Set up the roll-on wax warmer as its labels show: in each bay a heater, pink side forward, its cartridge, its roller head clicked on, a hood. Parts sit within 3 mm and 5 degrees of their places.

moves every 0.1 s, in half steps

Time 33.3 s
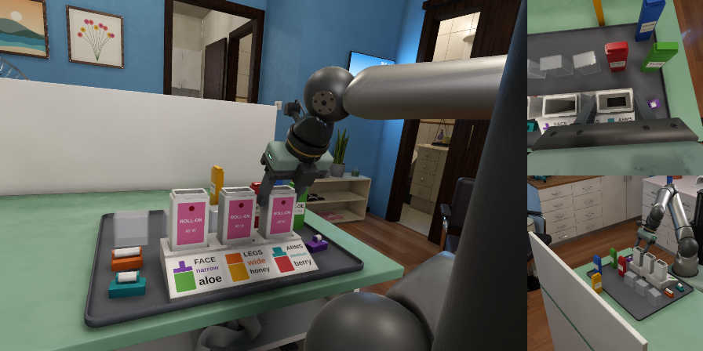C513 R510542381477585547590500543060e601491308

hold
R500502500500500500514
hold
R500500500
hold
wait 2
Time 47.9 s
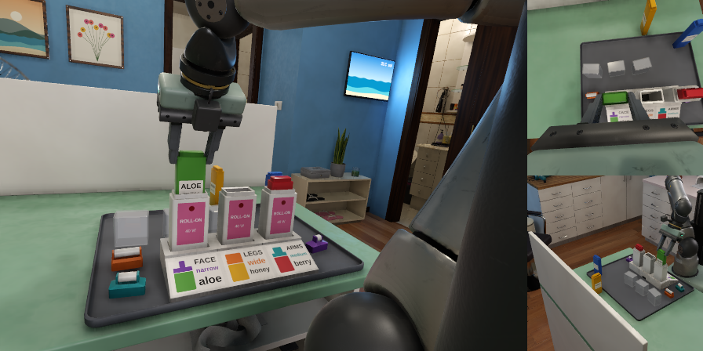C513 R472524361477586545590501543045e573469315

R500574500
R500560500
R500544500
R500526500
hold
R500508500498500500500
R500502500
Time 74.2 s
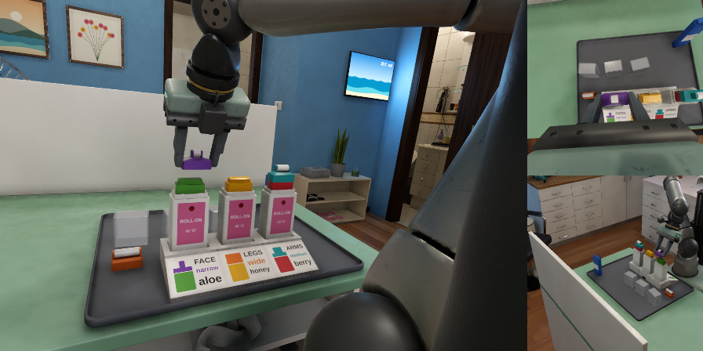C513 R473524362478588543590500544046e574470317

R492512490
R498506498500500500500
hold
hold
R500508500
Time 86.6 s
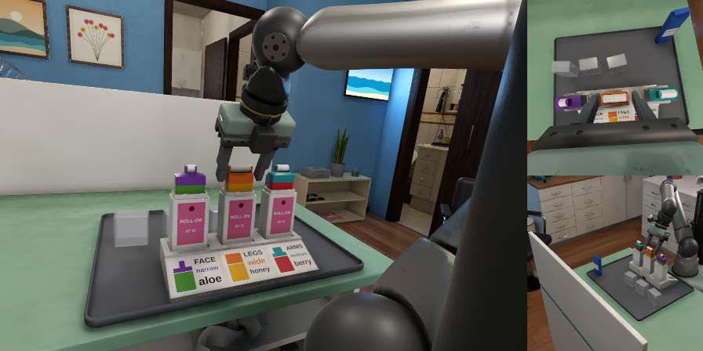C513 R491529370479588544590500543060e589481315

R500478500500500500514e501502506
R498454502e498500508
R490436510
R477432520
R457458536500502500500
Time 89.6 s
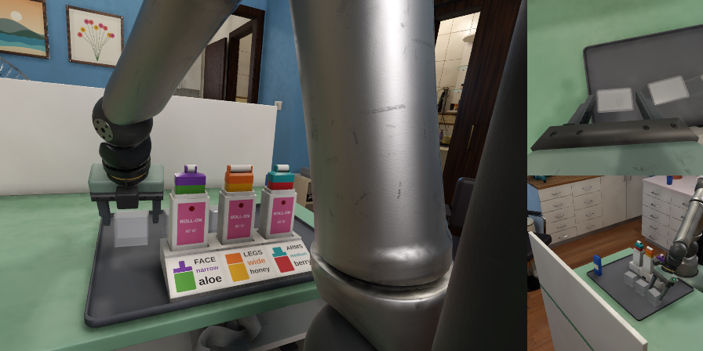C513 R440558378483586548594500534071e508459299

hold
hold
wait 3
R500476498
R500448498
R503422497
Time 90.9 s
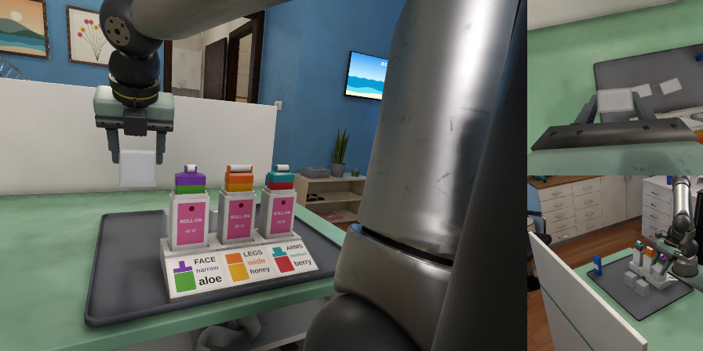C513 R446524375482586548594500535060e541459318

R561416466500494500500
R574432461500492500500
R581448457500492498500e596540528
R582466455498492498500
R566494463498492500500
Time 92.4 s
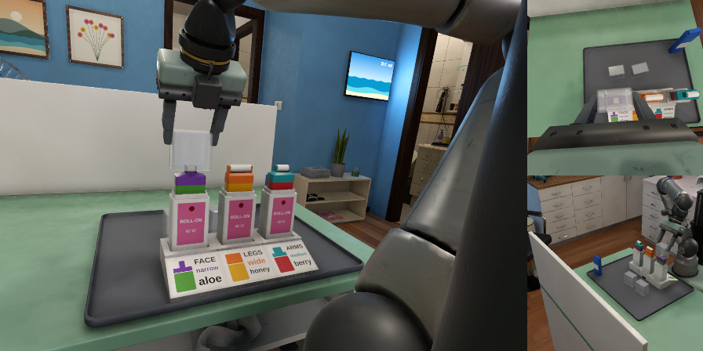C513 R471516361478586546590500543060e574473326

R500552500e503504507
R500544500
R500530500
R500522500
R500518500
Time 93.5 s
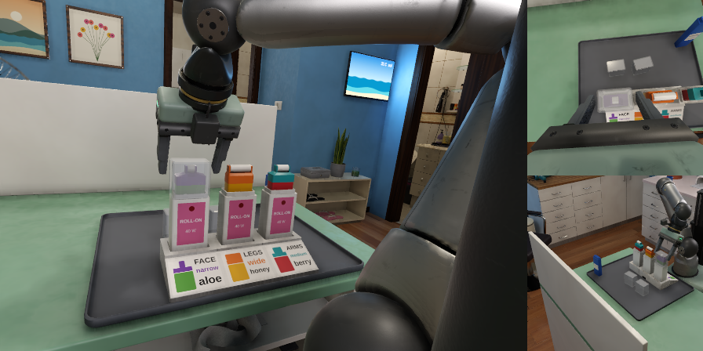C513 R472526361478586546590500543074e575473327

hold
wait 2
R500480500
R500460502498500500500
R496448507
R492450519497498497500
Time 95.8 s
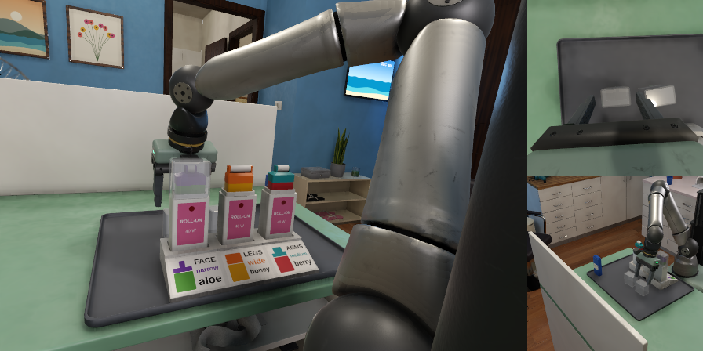C513 R460549388485595527587500549074e551470342

R500518500
R500534502
R500540502500498500500
R500536500
R500522500
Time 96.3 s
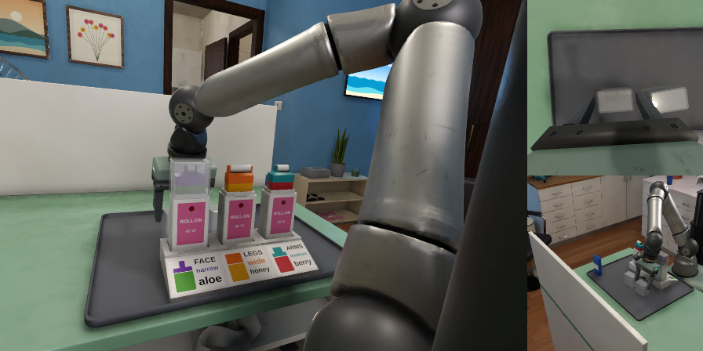C513 R460558388485595527587500550074e549470344

R500506500
hold
hold
R500500500500500500483
hold
hold
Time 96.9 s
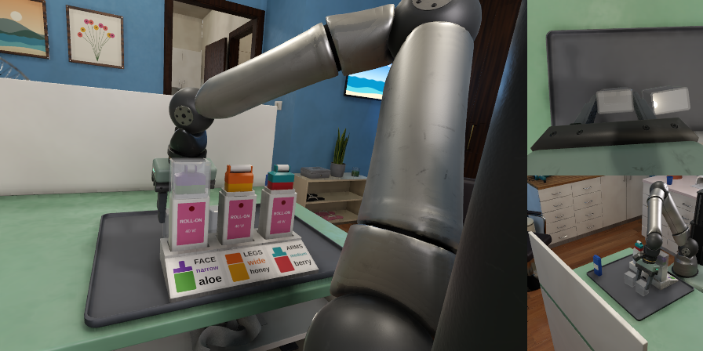C513 R460558388485595527587500550060e549470344

hold
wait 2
R502476500
R504450501
R509422504
R517404506
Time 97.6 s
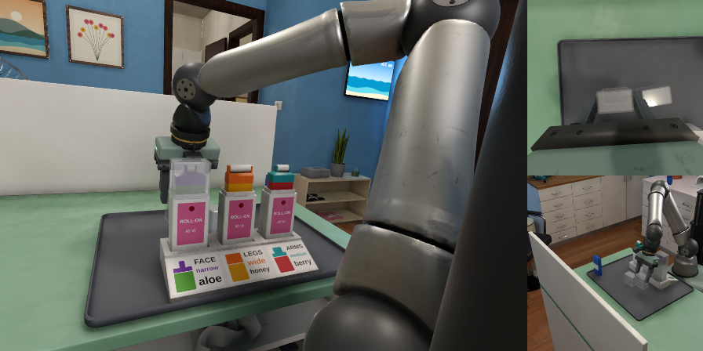C513 R462545388485595527587500550060e552470341

R531398507500502500500
R541400509
R554404506500502500500e548510486
R564412500498504500500e553514483
R573420485498506500500e555514473
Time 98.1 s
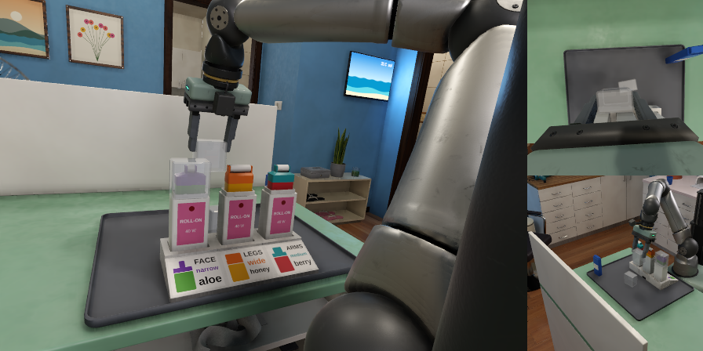C513 R476519389485595527588501547060e565472336

R573430467500506500500e559516466
R568444443500506500500e558516462
R555460426e552516460
R536486430500504498500e540514468
R520510445
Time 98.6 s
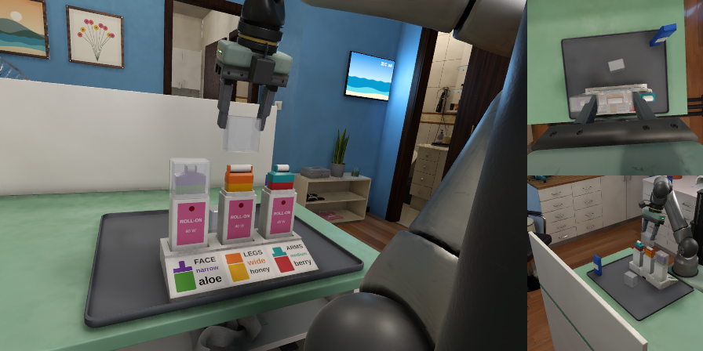C513 R490508373486595528590500544060e579476326

R507518469
R501514488498500500500
R498510498
hold
hold
hold
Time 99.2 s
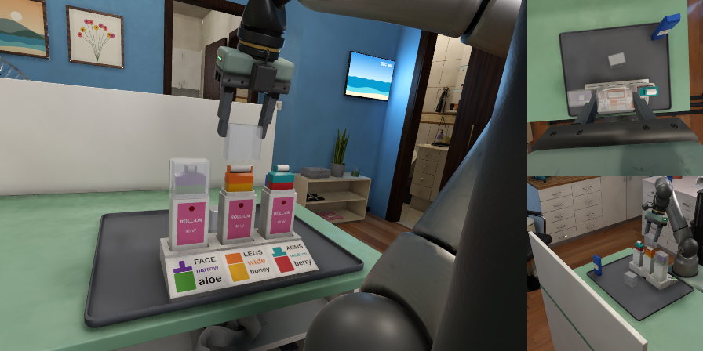C513 R491511370486595527590500543060e582477325

R500516500
R500536500
R500548500
R500552500
R500542500
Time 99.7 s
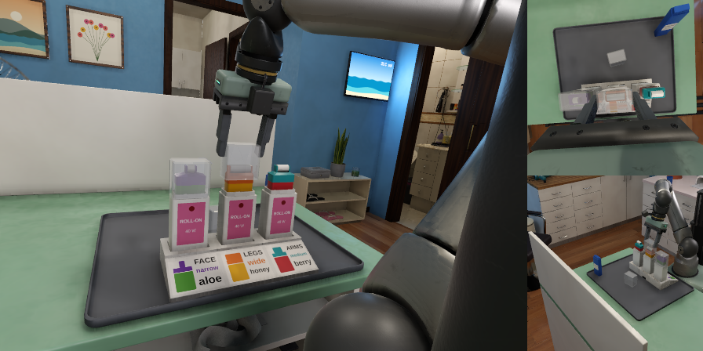C513 R491520370487595527590500543060e583478325

R500530500
R500522500
R500518500
R500510500
hold
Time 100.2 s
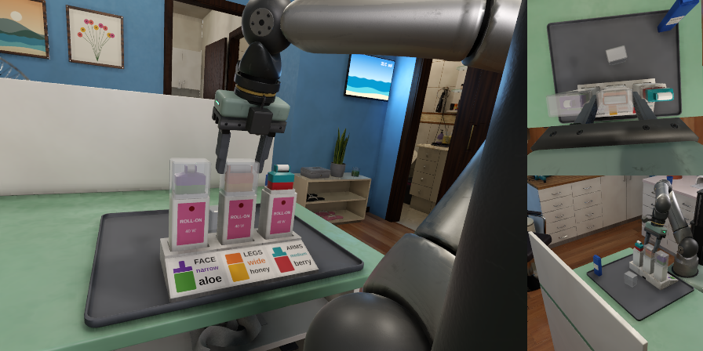C513 R491526370486595527590500543060e584479325

hold
R500500500500500500514
hold
hold
hold
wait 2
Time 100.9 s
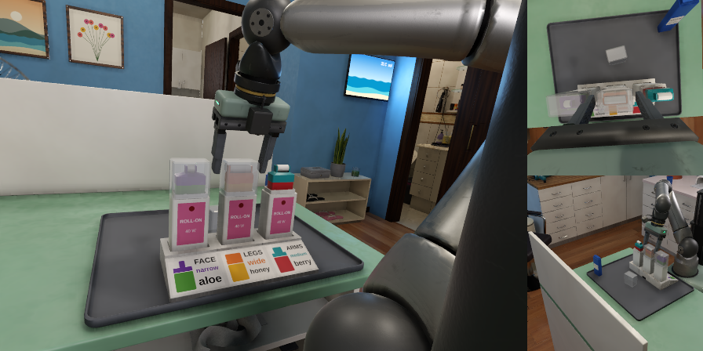C513 R491526370487595527590500543074e584479325

R500480500e501502506
R500460502
R496450507
R492450517500498500500
R488476534500494500500
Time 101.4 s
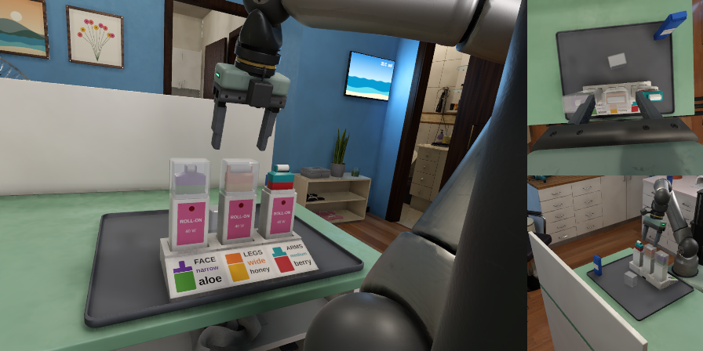C513 R490516373486595527590501545074e582478326

R483512549500492500500
R477544558500490500500
R476564562500490500500e480504543
R476574562500488500500e481508547
R477578558502488500500e480510545
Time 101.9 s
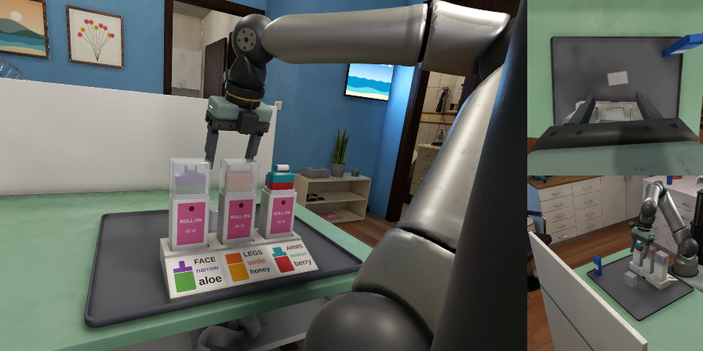C513 R484530389484595525585500553074e576477335

R480580551502492500500e482510543
R482580543502494500500
R490568526
R495552511
R497532503
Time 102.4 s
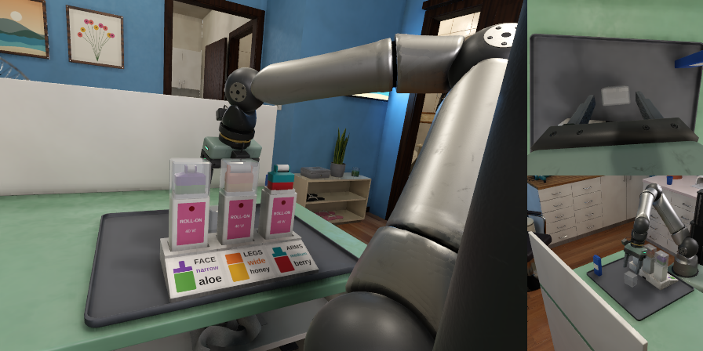C513 R481548397483595525583500556074e572479344

R500518502500498500500
hold
hold
hold
R500518500
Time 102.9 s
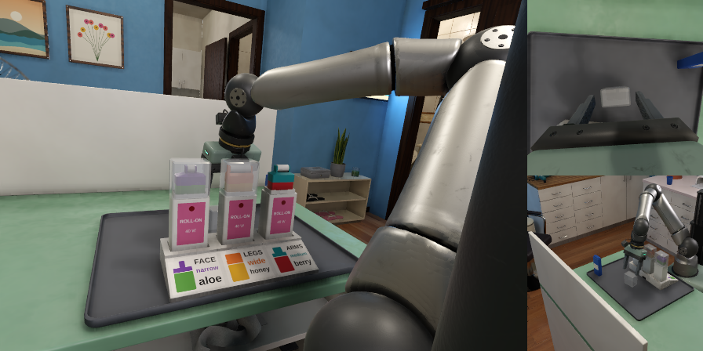C513 R481550397483595525582500557074e572480345

R502536500
R500540500
R500536500
R500522500
hold
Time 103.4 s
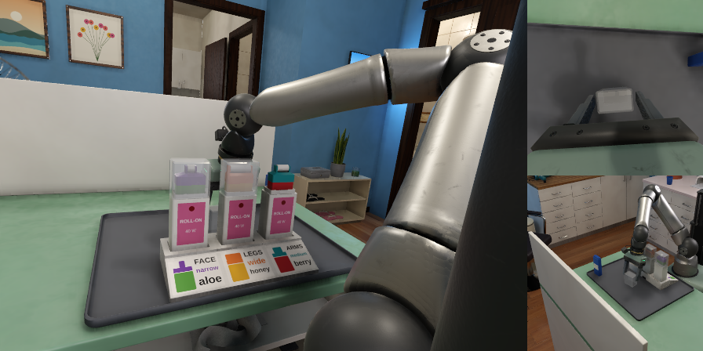C513 R481558397483595525582500557074e571481347

hold
hold
R500500500500500500483
hold
hold
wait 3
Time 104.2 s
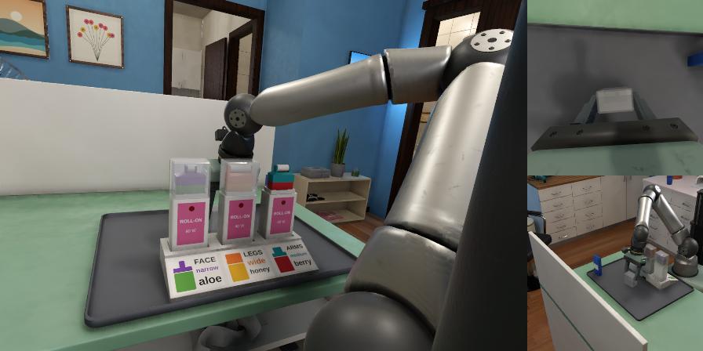C513 R481558397483595525582500557060e571481347

R502476500
R504450501
R508422502
R513402505e516500481
R527394506500502500500
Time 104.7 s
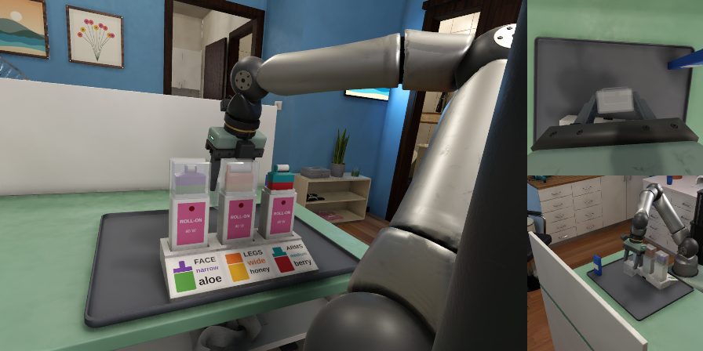C513 R483539398483595525582500557060e574480343

R539396509500504500500
R550402505500506500500
R561410501500508500500
R571420485500510500500
R575430467498512500500e539508453
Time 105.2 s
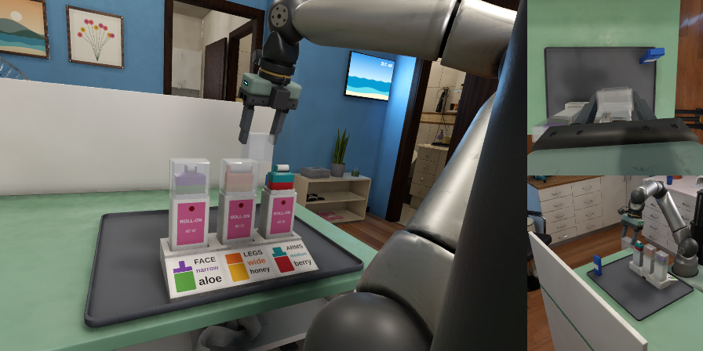C513 R500514397484595527586500551060e580479333

R568446441498514500500e541510446
R554464424500512500500e540510439
R533490427500508498500e534510450
R518514447498506498500
R507520469
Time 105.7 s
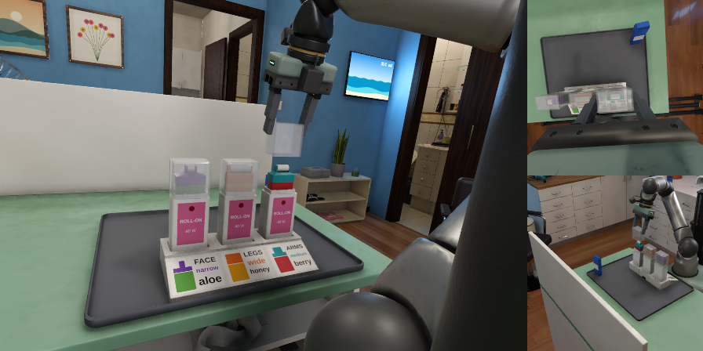C513 R510510380487595528590500543060e590482319

R503516488
R498510498
hold
hold
hold
R500516500
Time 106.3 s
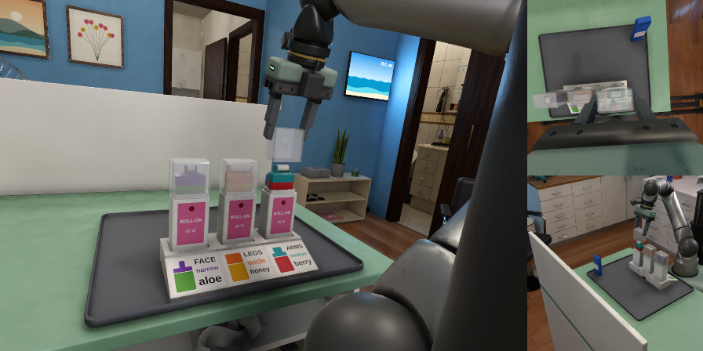C513 R510511379487595527590500543060e591483319

R500536502
R500548500
R500552500
R502542500
R500530500
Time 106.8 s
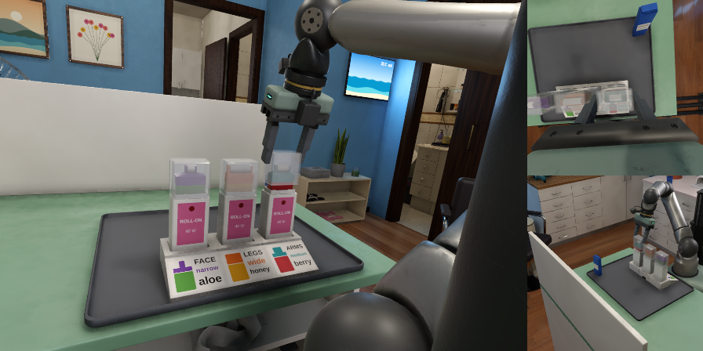C513 R510523380487595527590500543060e594485318

R500522500
R500518500
R500510500
hold
hold
R500502500500500500514
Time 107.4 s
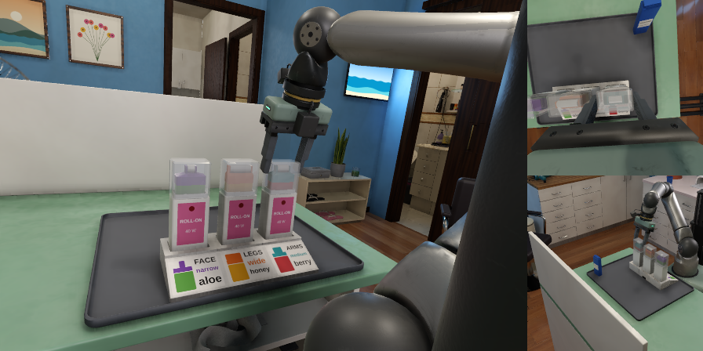C513 R510526379487595527590500543060e594486318

hold
hold
hold
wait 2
R500480498
R503460497e498498502
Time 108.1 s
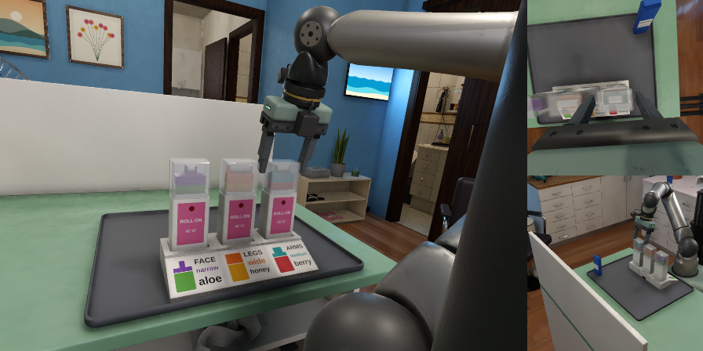C513 R510525379487595527590500543074e594486318

R504442491e496496499
R508434483
R511444478
R511462480
R505478485
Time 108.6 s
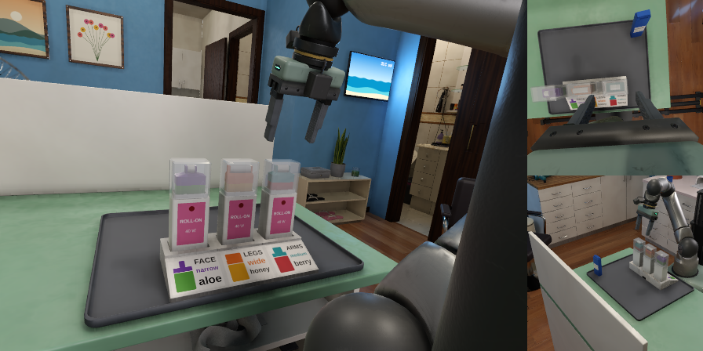C513 R512511375487595527590500543074e594485316

R504488491
hold
hold
hold
hold
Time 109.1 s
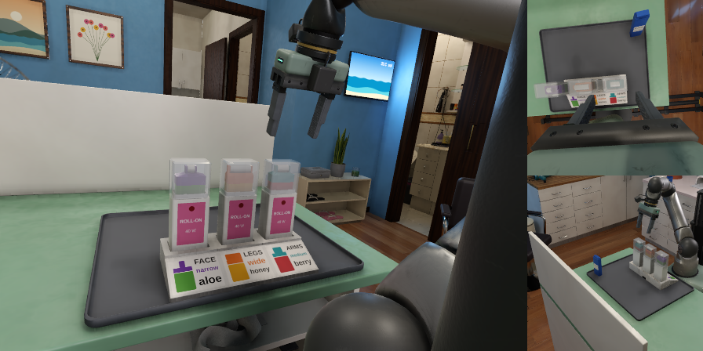C513 R513509374487595527590500543074e594485315

hold
hold
hold
hold
hold
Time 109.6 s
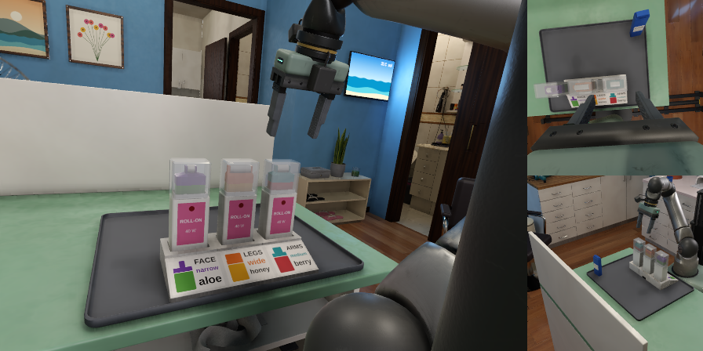C513 R513509374487595527590500543074e594485315

done
